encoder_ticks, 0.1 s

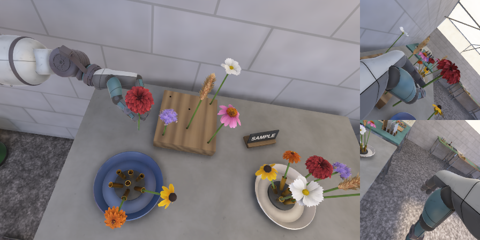R joints 99 22 -68 105 54 -102 71, 690 68 1270, 0 0 -100, 100 0 0, 119, tips 21 -14 152, 30 130 154, 6 130 155. L joints -8 48 33 99 98 -27 37, 605 651 1088, 72 -66 -21, -68 -73 -1, 2, tips 21 -44 153, 30 -65 155, 5 -66 155. Torso joints 540. Base. Camera 744 377 1567, -5 53 -85, 94 31 14
3176,2293,1279,3237,2659,882,2858,119,21,-14,152,30,130,154,6,130,155,1955,2599,2424,3176,3164,1740,2469,2,21,-44,153,30,-65,155,5,-66,155,540,0,0,2048

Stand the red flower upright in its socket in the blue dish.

3178,2292,1280,3237,2659,881,2858,119,21,-14,152,30,130,154,6,130,155,1951,2601,2387,3221,3146,1752,2479,0,22,-49,152,29,-62,154,6,-64,154,539,0,0,2048
